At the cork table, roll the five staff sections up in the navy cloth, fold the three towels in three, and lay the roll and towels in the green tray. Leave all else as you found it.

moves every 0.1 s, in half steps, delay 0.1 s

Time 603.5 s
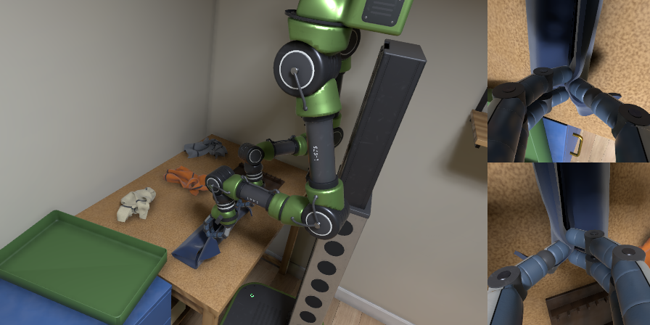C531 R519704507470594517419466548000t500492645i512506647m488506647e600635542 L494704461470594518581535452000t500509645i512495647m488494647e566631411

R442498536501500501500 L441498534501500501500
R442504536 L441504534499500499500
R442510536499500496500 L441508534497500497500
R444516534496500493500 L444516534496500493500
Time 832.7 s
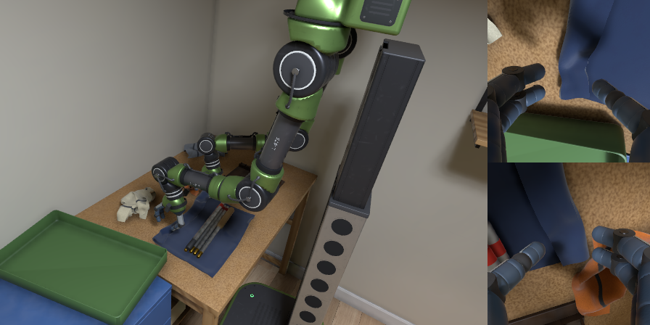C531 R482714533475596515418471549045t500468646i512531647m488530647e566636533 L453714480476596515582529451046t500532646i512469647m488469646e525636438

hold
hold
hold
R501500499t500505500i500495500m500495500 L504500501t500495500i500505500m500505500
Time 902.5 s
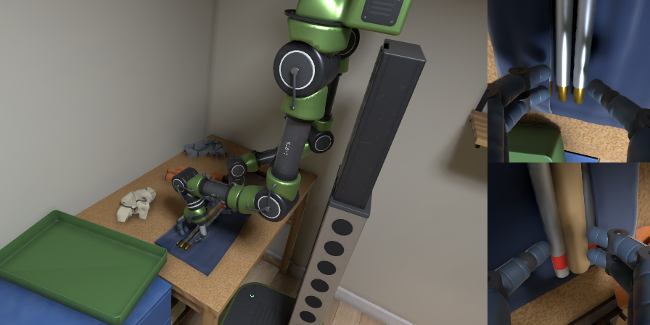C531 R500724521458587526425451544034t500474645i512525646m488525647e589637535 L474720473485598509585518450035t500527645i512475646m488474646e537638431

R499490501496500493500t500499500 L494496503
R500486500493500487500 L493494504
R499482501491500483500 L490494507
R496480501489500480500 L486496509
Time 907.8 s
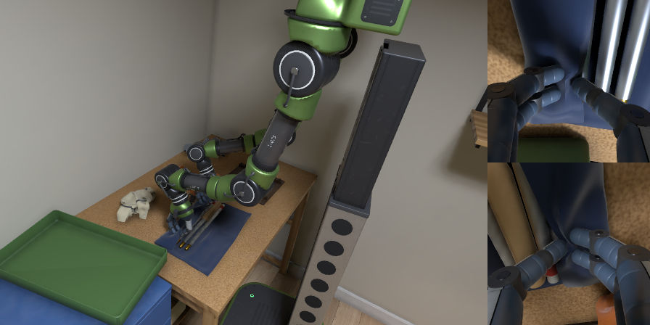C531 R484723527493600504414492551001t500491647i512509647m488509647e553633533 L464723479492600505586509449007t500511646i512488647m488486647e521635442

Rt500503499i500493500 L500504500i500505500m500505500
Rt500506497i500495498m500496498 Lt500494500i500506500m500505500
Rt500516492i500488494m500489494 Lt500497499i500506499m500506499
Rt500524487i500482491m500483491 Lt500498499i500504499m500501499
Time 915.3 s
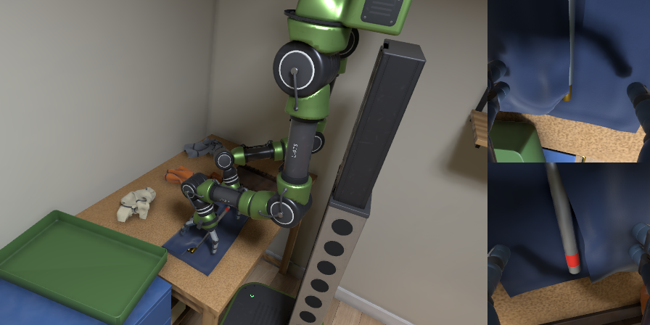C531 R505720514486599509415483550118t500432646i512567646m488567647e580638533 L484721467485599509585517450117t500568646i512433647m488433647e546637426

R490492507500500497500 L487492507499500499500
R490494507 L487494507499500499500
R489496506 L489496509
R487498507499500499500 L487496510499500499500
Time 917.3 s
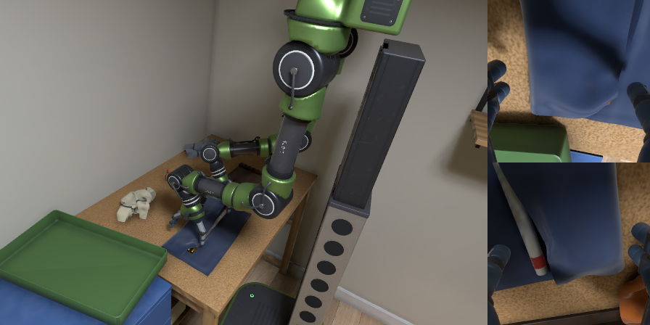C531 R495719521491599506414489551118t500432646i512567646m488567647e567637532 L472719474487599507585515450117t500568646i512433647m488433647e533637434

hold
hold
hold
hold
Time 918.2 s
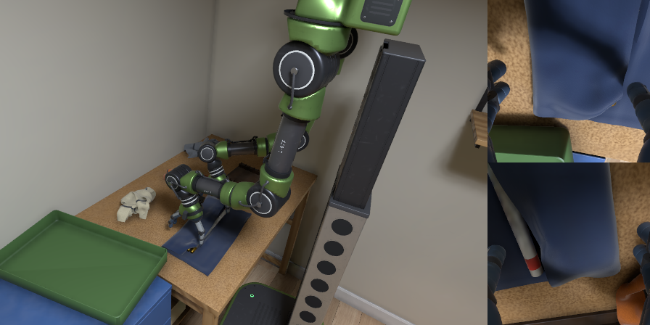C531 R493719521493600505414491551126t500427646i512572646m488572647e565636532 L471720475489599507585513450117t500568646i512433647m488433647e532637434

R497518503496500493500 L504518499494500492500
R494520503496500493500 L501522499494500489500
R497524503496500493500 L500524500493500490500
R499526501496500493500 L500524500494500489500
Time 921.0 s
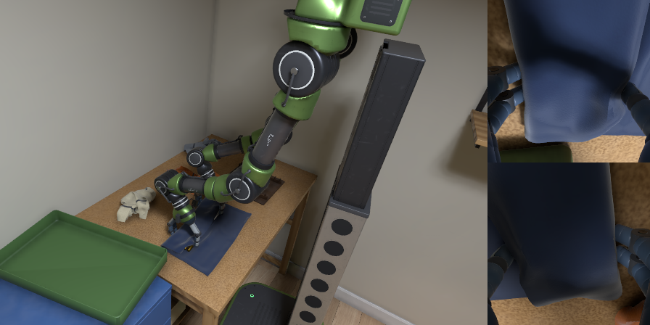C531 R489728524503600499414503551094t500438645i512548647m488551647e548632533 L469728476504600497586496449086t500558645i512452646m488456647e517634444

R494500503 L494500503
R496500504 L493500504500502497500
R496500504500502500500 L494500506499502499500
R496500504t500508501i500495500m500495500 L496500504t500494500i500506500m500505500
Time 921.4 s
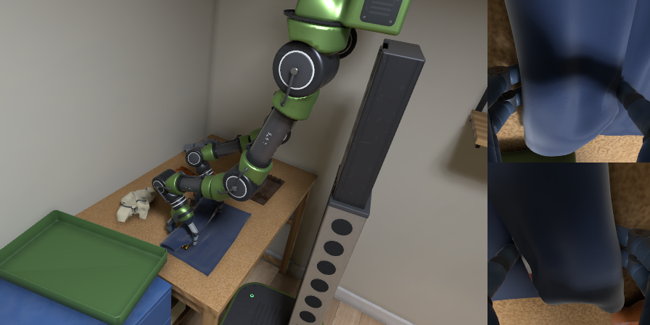C531 R488728525503600499414503551085t500444646i512544647m488548647e547632533 L468728477505600497586494449077t500552646i512457646m488459647e515634445

R496498504499500499500t500507500i500494500m500494500 L497498503499500499500t500493500i500506500m500506500
Rt500508500i500493500m500493500 L497498503t500492499i500507499m500507499
R499498501t500509500i500493500m500493500 Lt500491499i500508499m500507499
Rt500510500i500492499m500492500 Lt500490499i500510499m500508499
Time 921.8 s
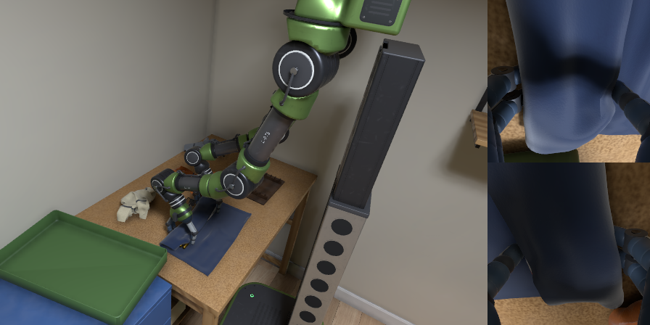C531 R487728525503600499414504551079t500447646i512541647m488545647e546631533 L467728477506600497586493449068t500547646i512461646m488464646e513633447

Rt500512500i500491499m500491500 Lt500488499i500511499m500509499
Rt500513500i500490499m500490499 Lt500487499i500511499m500510499
Rt500514500i500490499m500490499 Lt500486499i500512499m500510499
Rt500515500i500489499m500489499 Lt500485499i500513499m500511498
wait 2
Ri500489499
hold
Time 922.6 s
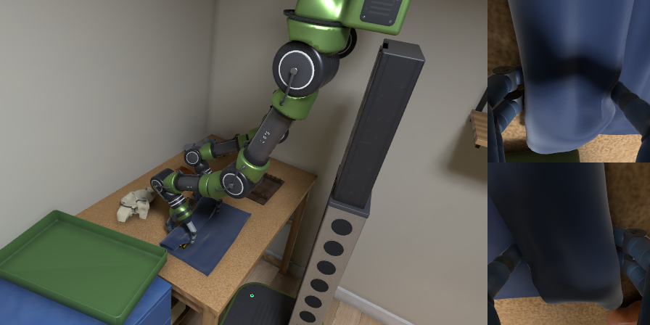C531 R487728525504600498414504551077t500448646i512540646m488544647e545631533 L467728477506600497586493449065t500546645i512462646m488466647e512633447

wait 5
R503498500 L503498500
R504498499t500511500i500495500m500494500 L504498499t500490500i500507500m500505500
R506498497t500501501i500507501m500505501 L506496497t500500501i500495501m500492501
R506498497t500493500i500517500m500513500 L507496496500500503500t500508500i500486500m500482500
R507496499t500492500i500518500m500514500 L507496496501500504500t500509500i500485500m500481499
Rt500492499i500513499m500511499 L506496497503500506500t500508499m500487499
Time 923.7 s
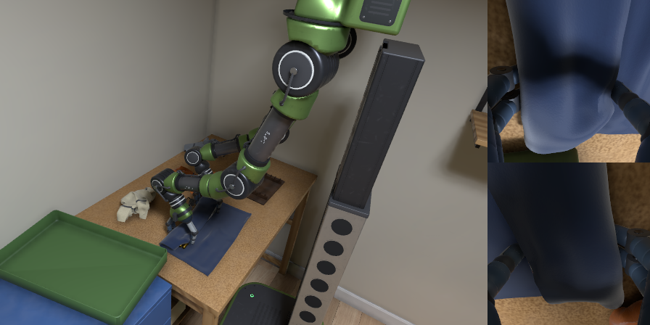C531 R487728525504600499414504551085t500446646i512547647m488550647e546631533 L467727477506600497586493449074t500548646i512456647m488458648e514633446

R507496499t500497499i500505499m500505499 L506496497i500495500
R506498497499502499500t500499500m500501500 L506498497t500501500m500499500
R506498497 L506498497501500501500i500500499
R504498499 L506496497503500503500
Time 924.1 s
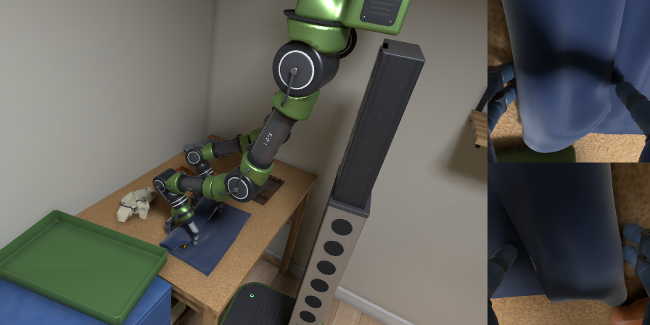C531 R488727525504600498414504551103t500439645i512559646m488560647e547632533 L468727476504600498586496449093t500555645i512446647m488446647e516634445

R504492499500500503500 L506492497503500506500
R504486499501500504500 L504486499506500508500
R506476497504500507500 L506476497509500514500
R507466499507500510500 L506466497511500520500
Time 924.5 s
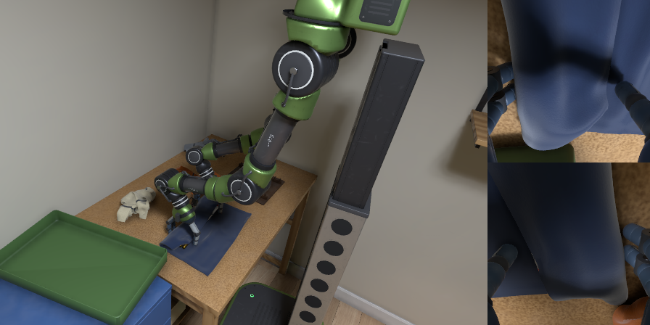C531 R488726525503600498414504551103t500439646i512559646m488559647e549632533 L468726476501600500586499449092t500555645i512446646m488446647e519635443

R508458497509500514500 L508458494513500521500
R511454494509500517500 L511454494511500520500
R517456491510500518500 L517456491509500517500
R524460490511500520500 L520462489507500516500
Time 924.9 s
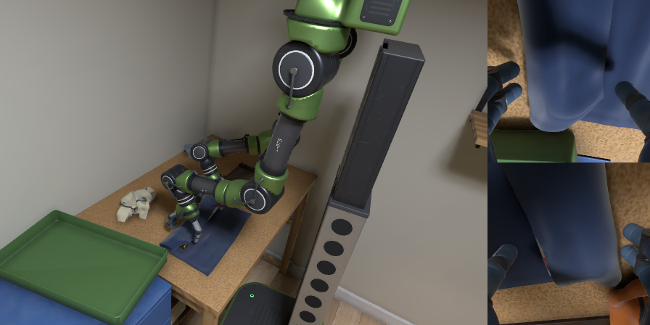C531 R489720524496600503414495551103t500439646i512559646m488559647e558635532 L469720476490599507585512449092t500555645i512446646m488446647e529637436

R532466487511500520500 L523470486506500511500
R537472486510500518500 L524476484506500508500
R532480487507500513500 L523484486503500506500
R524488490506500508500 L518490490
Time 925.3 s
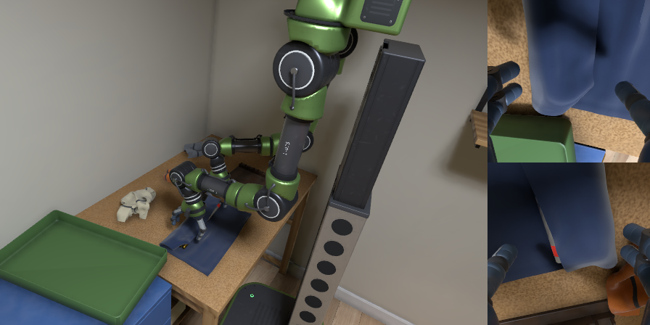C531 R494713522483598510416481551103t500439646i512559646m488559647e574637532 L473714473482598511584521450092t500555645i512446646m488446647e540638430

L511496494501500501500
hold
hold
hold
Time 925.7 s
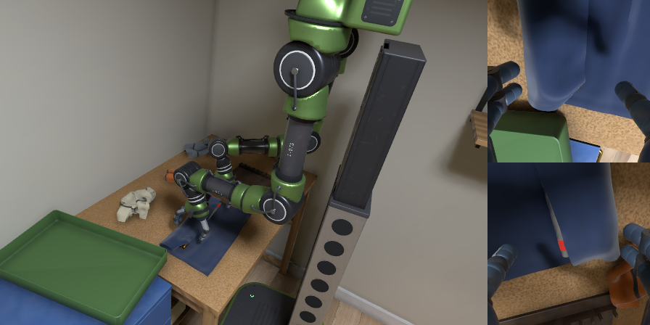C531 R496712521481597512416478550103t500439646i512559646m488559647e576638532 L474713472481597512584522450092t500555645i512446646m488446647e541637429

hold
hold
R507498499t500508500i500491500m500492500 L506498497t500491500i500510500m500508500
R510498496t500511500i500487500m500489500 L508498494t500488500i500513500m500512500
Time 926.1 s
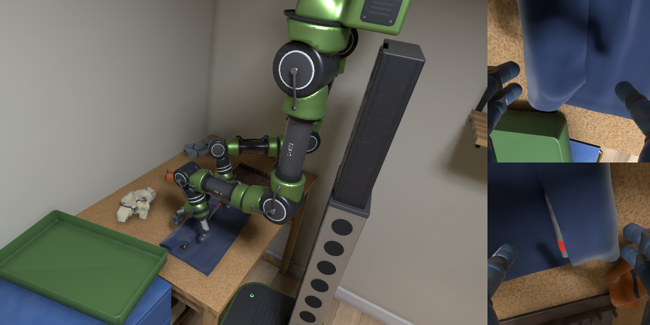C531 R496712521481597511416478550103t500439646i512559646m488559647e577638532 L474713472481597512584522450092t500555645i512446646m488446647e541637429

R518498493t500511500i500487500m500489500 L516498490t500488500i500513501m500512500
R525498489t500511500i500487500m500489500 L521496487t500488500i500513501m500512500
R532498487t500511500i500488500m500489500 L530496484t500488500i500512500m500512500
R535496484t500511500i500488500m500489500 L532496481t500488500i500512500m500512500
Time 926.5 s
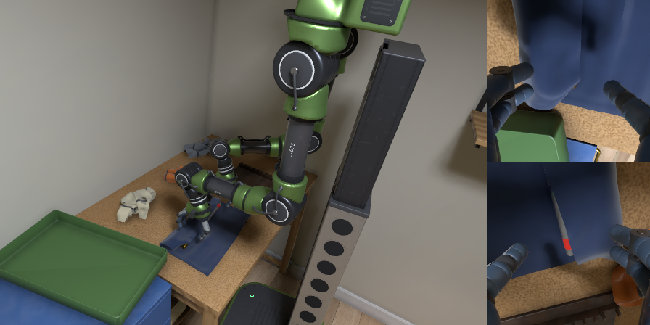C531 R499712520481598511416478550076t500452646i512545646m488547647e579638532 L476713471481597512584522450065t500541646i512460647m488459647e543637427

R538498481t500512500i500488500m500488500 L535498481t500489500i500511500m500512500
R538498481t500512500i500488500m500488500 L534498480t500496499i500503499m500503499
R538500481t500511500i500495500m500488500 L534500480t500497500i500503500m500503500
R538500481t500506500i500495500m500494500 L532500481t500497500i500503500m500502500
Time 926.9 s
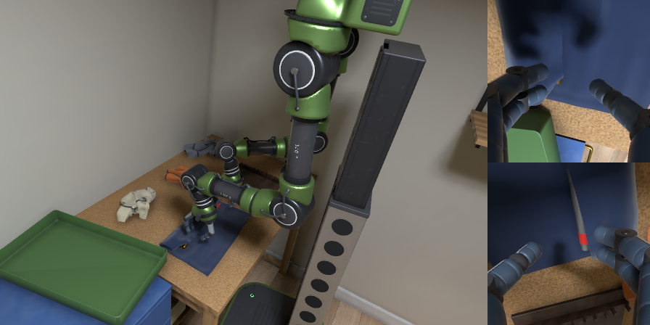C531 R505712517481597512416478550044t500468646i512529646m488531647e586637534 L482712467481597512584522450040t500529645i512473646m488472646e550636423

R540500483t500502499i500499500m500499499 L532500481t500492498i500507499m500507499
R540500483499500499500t500505499i500495500m500496499 L532500481499500499500t500499500i500501500m500501500
R537502483497500497500t500502500i500498500m500498500 L531502480497500497500m500501500
R537508483497500494500t500504499i500497499m500496499 L530506481496500496500
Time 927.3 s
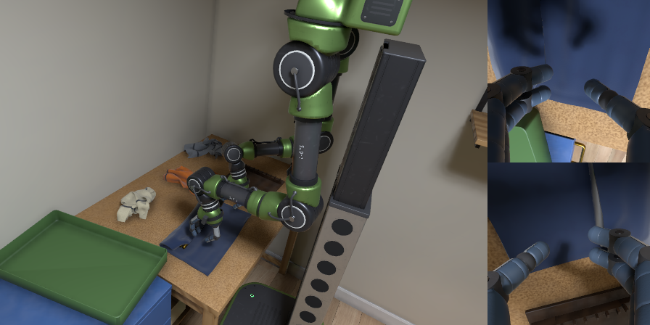C531 R511712514481598511416478550036t500473645i512526646m488527646e590637535 L487712465481598512584522450031t500524644i512477646m488475646e553636421

R537512483496500493500t500499500i500501500m500500501 L530510481496500493500i500499500
R537516483496500493500i500501500 L530514481496500493500
R535520484496500493500 L528516483496500493500
R532522484496500493500 L527518484496500493500
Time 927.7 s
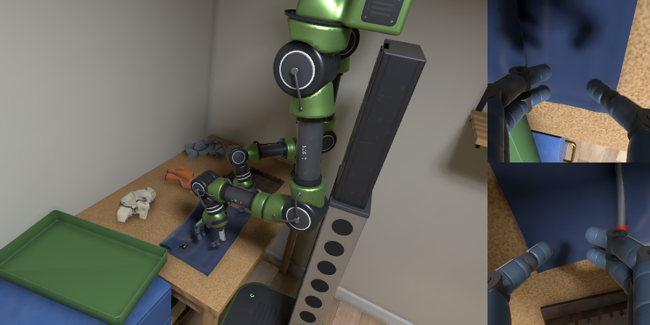C531 R518714511485598509416482551033t500474645i512525646m488525647e593637536 L493714461485598509585517450034t500526645i512475646m488475646e556635419

R530524487494500492500m500500499 L524522487494500492500
R527526490494500492500 L521526487494500492500
R523526491494500492500 L518528490494500492500
R518526493496500493500 L514526491496500493500
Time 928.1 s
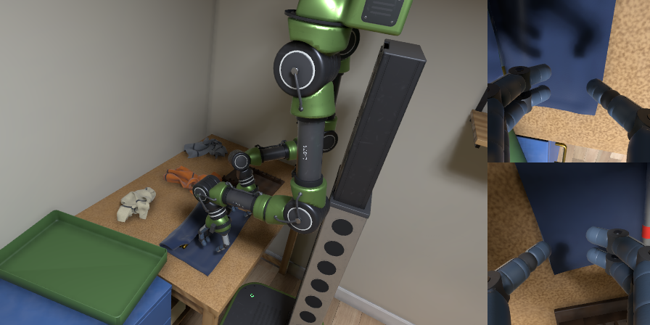C531 R522718509489599507415487551034t500474645i512525646m488525646e593637536 L496718459489599506585513449034t500526645i512475646m488475646e556635419

R511520494496500496500 L511522494497500494500
R507516496497500497500 L507516496499500496500
R504508499
hold
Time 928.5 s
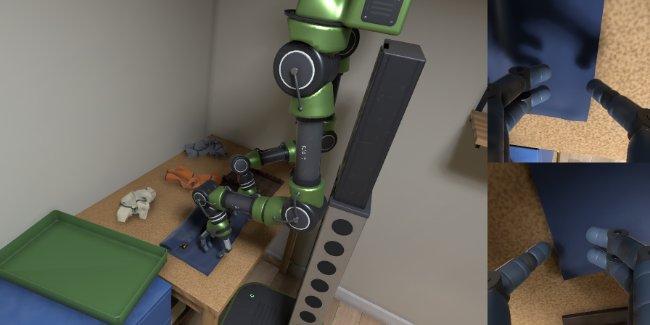C531 R525722508493600504415491551034t500474645i512525646m488525646e592637536 L498722457493600504586508449034t500526645i512475646m488475646e555635420

hold
hold
R501502499499500499500 L503502500
R501506499 L504506499499500499500
R503514497500500497500 L510514496
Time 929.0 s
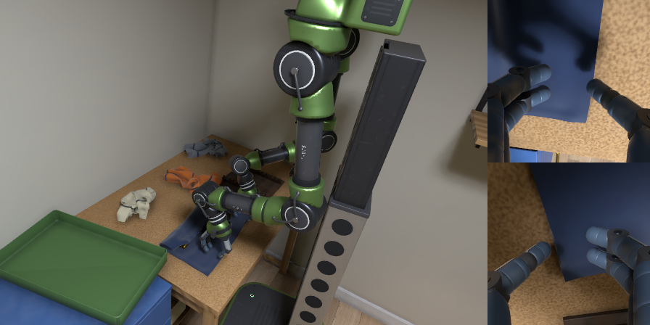C531 R525723508493600504415492551034t500474645i512525646m488525646e592637536 L499723457493600504586508449034t500526645i512475646m488475646e554635420

R504520499499500496500 L511520494497500497500
R506524497 L514524491499500496500
R506524497497500497500 L514524491499500496500
R504520499497498497500 L513518493499500496500
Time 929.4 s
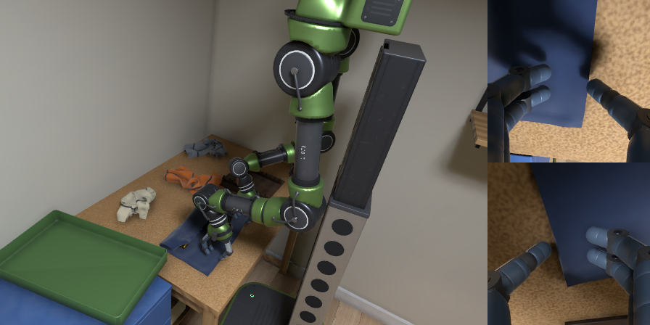C531 R525725507495600503414494551034t500474645i512525646m488525646e591637535 L500725457495600503586506449034t500526645i512475646m488475646e554635420

R504514499 L510514496
hold
hold
hold
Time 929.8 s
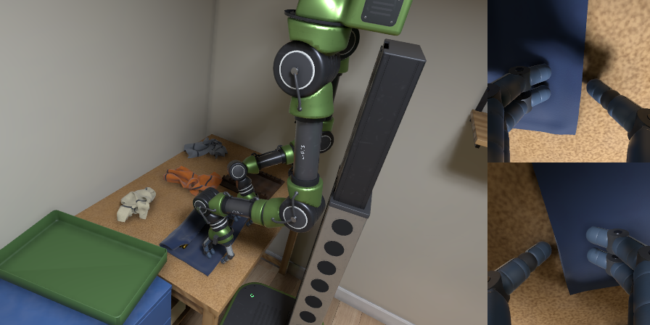C531 R526728507496600502414496551034t500474645i512525646m488525646e589637535 L502728456497600502586504449035t500526645i512475646m488475646e554636420

R499500501t500503500i500497500m500497500 L500500500t500496500i500504500m500504500
R497502503501500501500t500504500i500496500m500496500 L497500503500500503500t500495500
R496502504 L494500503i500505500m500504500
R496502504t500504500i500496500m500496500 L494500503t500495500i500505500m500505500
R496500504501500501500t500504500i500496500m500496500 L494500503501500501500t500495500i500505500
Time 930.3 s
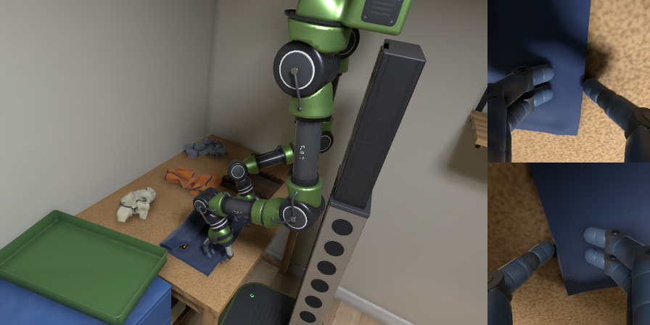C531 R525729507496600502414495551028t500477645i512522646m488523646e589637535 L501728456496600502586505449027t500522645i512478646m488478646e553636420

R496500504t500504500i500496500m500496500 L494500503t500495500i500505500m500504500
R494500503501502501500t500504500i500496500m500496500 L494500503501500501500t500495500i500505500m500505500
R494500503500502503500t500504500i500496500m500496500 L494500503503500503500t500495500i500505500
R494500503501500504500t500504501i500496501m500496501 L496500504t500495500i500505500m500504500
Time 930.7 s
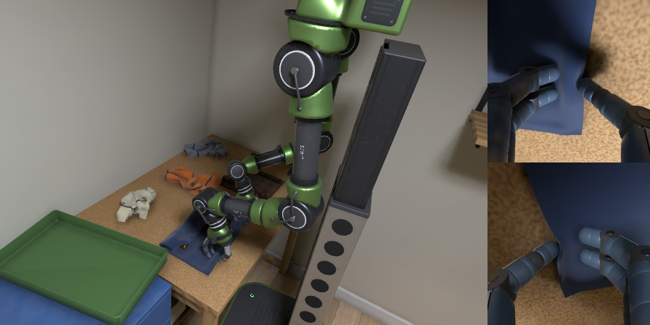C531 R524729508495600503414494551019t500482645i512518646m488518646e588637535 L500728456495600503586506449016t500516645i512483647m488483646e553636421

R496500504501500504500t500504501i500497501m500496501 L496500504501500504500t500495500i500505500m500504500
R496500504503500506500t500505500i500496500m500496500 L496500504501500504500t500495500i500505500m500504500
R493502504t500506500i500495500m500495500 L494500503503500506500t500495500i500505500m500504500
R496502504503500503500t500506499i500495500m500495500 Lt500494500i500506500m500505500
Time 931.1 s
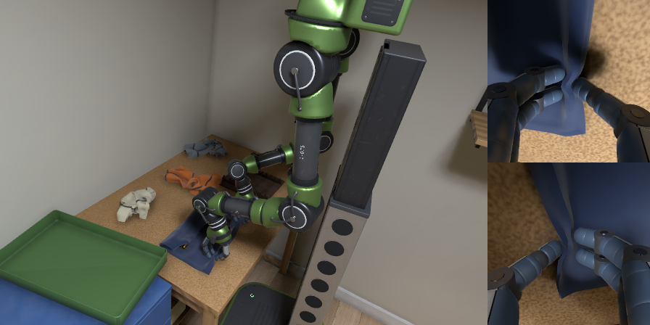C531 R523728509493600504414492551010t500486646i512513647m488513647e589637535 L499728457493600504586508449007t500512646i512488647m488487646e553636421

Rt500506500i500496500m500495500 Lt500498499i500506499m500505500
R500502500501500501500t500506500i500495500m500495500 Li500507499m500506499
Rt500506500i500495500m500494500 L499502501i500508499m500507499
R500502500t500503499i500494500m500493500 Lm500507499
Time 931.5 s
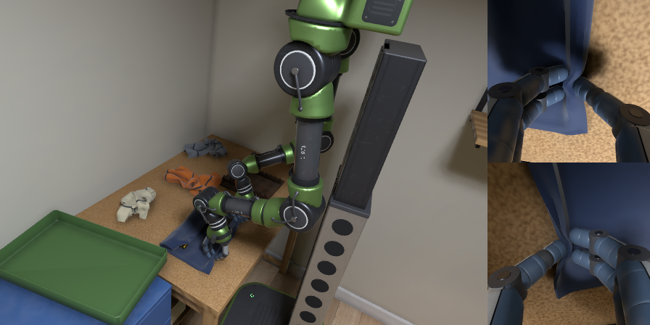C531 R523728509492600505415490551002t500490647i512509647m488510647e589637535 L498728457492600505586510449006t500513647i512491648m488489648e554636420

Ri500492499m500492499 Li500508499m500507499
Ri500491498m500497498 Li500505499m500508499
Rt500513494i500491495m500490495 Lt500488495i500510495m500509495
Rt500522489i500485492m500484492 Lt500479491i500516492m500516492
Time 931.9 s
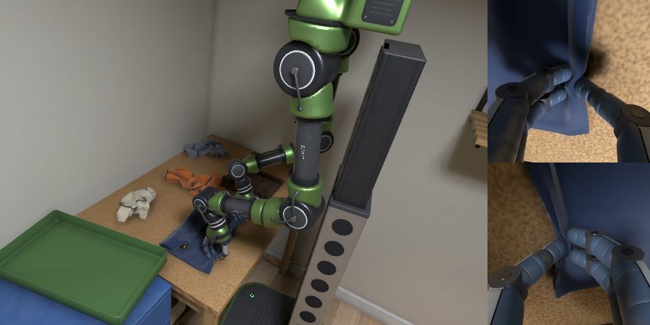C531 R522728509491599505415490551001t500489647i512507648m488507648e589637535 L498728458491599505586510449004t500514647i512494649m488492648e553636420

Rt500529484i500480489m500479489 Lt500474486i500521488m500521488
Rt500527485 Lm500519490
R503500500 L501500499
R501498501 L501496499t500478488i500520489
R499490501501500501500 L500490500501500501500
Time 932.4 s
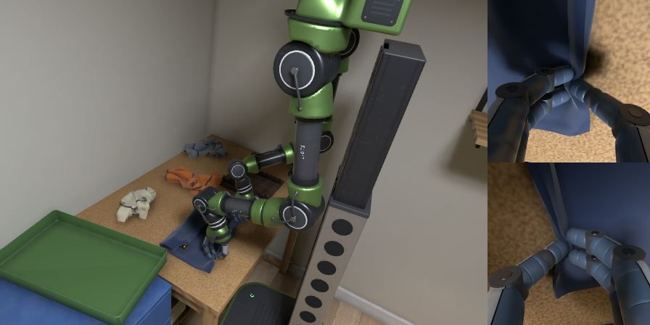C531 R522728509491599505415490551000t500491646i512507647m488507647e589637535 L498728458491599505586510449000t500509645i512496647m488495646e553636420

R497480503 L497480503
R494472503501500504500 L494474503501500504500m500518491
R496470504501500504500 L494470503501500504500
R494472503503500506500 L494472503501500504500
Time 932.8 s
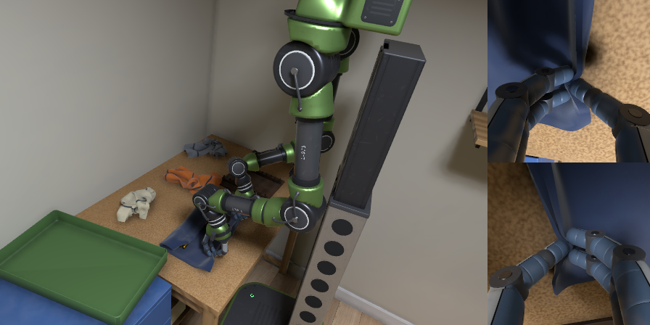C531 R522725510490599506415488551000t500491646i512507647m488507647e590637535 L497725458490599506585512449000t500509645i512496647m488495646e554635420

R497480503 L496478504501500504500
R499488501 L497486503
L500494500
hold
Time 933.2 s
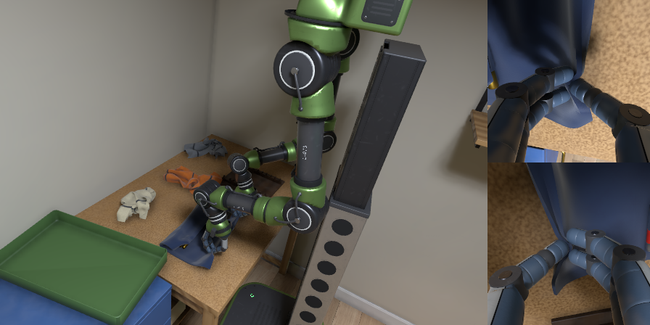C531 R521722510488599507415486551000t500491646i512507647m488507647e592637536 L496721459488599507585514449000t500509645i512496647m488495647e556635419

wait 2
R501496501 L500496500
R499492501501500501500 L499492501501500501500
R496486504503500503500 L497486503503500503500
R493480504503500506500 L494480503503500506500
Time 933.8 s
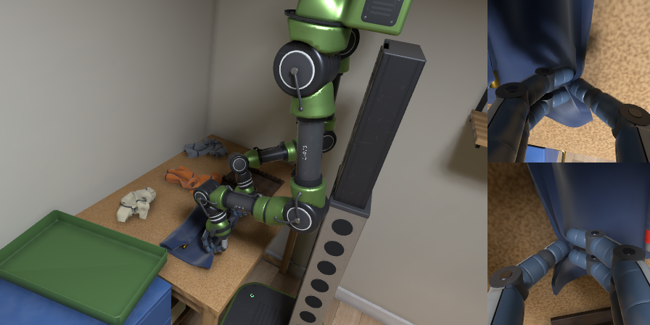C531 R521721510488599507415486551000t500491646i512507647m488507647e592637536 L496721459488599507585514449000t500509645i512496647m488495647e556635419

R490474507504500507500 L492474506504500507500
R489472509504500507500 L487470507504500507500
R484470510506500508500 L486470509506500508500
R484470510506500508500 L484470510506500508500
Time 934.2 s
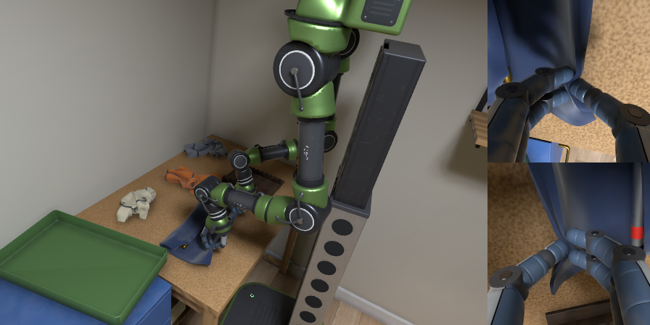C531 R519717511484598509416482550000t500491646i512507647m488507647e593637536 L495717460484598509585518450000t500509645i512496647m488495647e557635418

R483470511506500508500 L484472510504500510500
R483472511506500508500 L484472510504500510500
R482474513506500508500 L482474510504500510500
R479474513506500508500 L480474511506500508500
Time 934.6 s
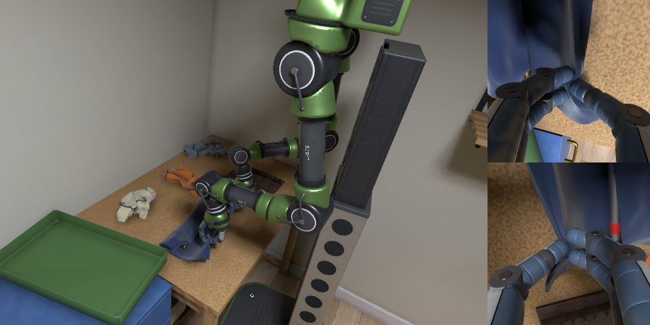C531 R516712513479597512417476550000t500491646i512507647m488507647e594637536 L492712462479597512584524451000t500509645i512496647m488495647e558634417

R479476513504500510500 L479476513506500508500
R477476514504500510500 L477476514506500508500
R477478514506500508500 L475478514504500510500
R476480516506500508500 L475480514504500510500
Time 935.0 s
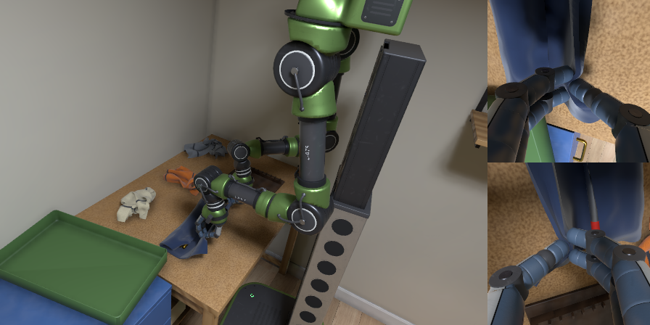C531 R511707516473595515418469549000t500492646i512507647m488507647e594637536 L487707464474595516582531452000t500509645i512496647m488495647e558634417

R475480517506500508500 L475482514504500507500
R475482517504500507500 L473482516504500507500
R473484516503500506500 L472482517
R472484517503500506500 L472484517503500506500
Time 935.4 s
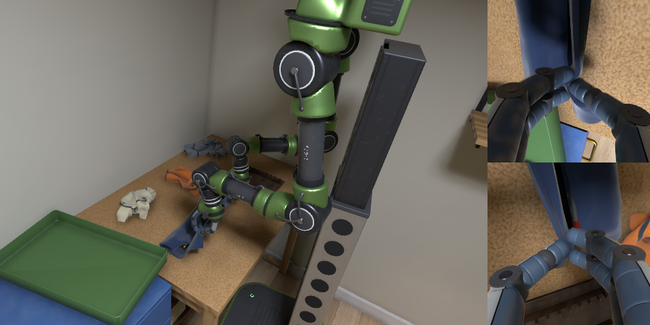C531 R507705518470594518420465548000t500492646i512507647m488507647e593637536 L483705466470594518581535452000t500509645i512495647m488495647e557635418

R470486519 L472486517503500506500
R470490519504500504500 L472490517
R472494517 L470494519501500504500
R472496517503500503500 L472496517
